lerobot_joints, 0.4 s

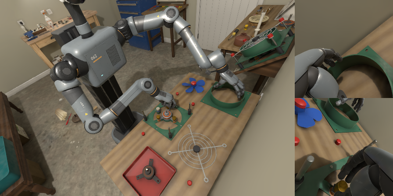R joints 25 22 -65 113 2 -79 55, 445 71 52, 0 0 -100, 92 38 0, 25, tips 16 25 123, 25 64 124, 6 69 124, -13 41 58. L joints 83 59 -116 76 75 -17 48, 720 314 69, 0 0 -100, -99 13 0, 96, tips 17 25 116, 30 -118 116, 6 -120 116, -19 -119 114. Torso joints 657. Base. Camera 773 -376 731, -51 47 -72, 80 57 -20
{"right_j1.pos": 25.2, "right_j2.pos": 21.6, "right_j3.pos": -64.6, "right_j4.pos": 113.3, "right_j5.pos": 2.3, "right_j6.pos": -79.3, "right_j7.pos": 54.6, "right_grip.pos": 26, "right_thumb_x.pos": 16.2, "right_thumb_y.pos": 25.4, "right_thumb_z.pos": 122.6, "right_index_x.pos": 25.1, "right_index_y.pos": 64.3, "right_index_z.pos": 123.7, "right_middle_x.pos": 5.6, "right_middle_y.pos": 68.8, "right_middle_z.pos": 124.3, "right_ring_x.pos": -13.4, "right_ring_y.pos": 41.4, "right_ring_z.pos": 57.5, "left_j1.pos": 82.7, "left_j2.pos": 58.6, "left_j3.pos": -116.5, "left_j4.pos": 75.9, "left_j5.pos": 74.6, "left_j6.pos": -16.7, "left_j7.pos": 48.4, "left_grip.pos": 100, "left_thumb_x.pos": 16.8, "left_thumb_y.pos": 24.8, "left_thumb_z.pos": 116.0, "left_index_x.pos": 30.4, "left_index_y.pos": -117.5, "left_index_z.pos": 115.8, "left_middle_x.pos": 5.6, "left_middle_y.pos": -119.9, "left_middle_z.pos": 116.5, "left_ring_x.pos": -19.2, "left_ring_y.pos": -118.8, "left_ring_z.pos": 114.0, "t1.pos": 657.5, "forward.pos": 0.0, "left.pos": 0.0, "turn_left.pos": 0.0}

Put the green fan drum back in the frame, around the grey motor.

{"right_j1.pos": 25.6, "right_j2.pos": 25.5, "right_j3.pos": -59.1, "right_j4.pos": 121.4, "right_j5.pos": 6.6, "right_j6.pos": -84.8, "right_j7.pos": 51.8, "right_grip.pos": 33, "right_thumb_x.pos": 17.1, "right_thumb_y.pos": 22.4, "right_thumb_z.pos": 123.6, "right_index_x.pos": 25.9, "right_index_y.pos": 70.6, "right_index_z.pos": 124.2, "right_middle_x.pos": 5.6, "right_middle_y.pos": 71.3, "right_middle_z.pos": 124.3, "right_ring_x.pos": -13.3, "right_ring_y.pos": 40.2, "right_ring_z.pos": 65.4, "left_j1.pos": 75.5, "left_j2.pos": 55.0, "left_j3.pos": -114.1, "left_j4.pos": 70.3, "left_j5.pos": 65.9, "left_j6.pos": -14.0, "left_j7.pos": 55.5, "left_grip.pos": 100, "left_thumb_x.pos": 16.7, "left_thumb_y.pos": 13.3, "left_thumb_z.pos": 120.6, "left_index_x.pos": 30.1, "left_index_y.pos": -110.7, "left_index_z.pos": 118.9, "left_middle_x.pos": 5.6, "left_middle_y.pos": -114.5, "left_middle_z.pos": 118.6, "left_ring_x.pos": -18.7, "left_ring_y.pos": -118.7, "left_ring_z.pos": 114.1, "t1.pos": 657.7, "forward.pos": 0.0, "left.pos": 0.0, "turn_left.pos": 0.0}
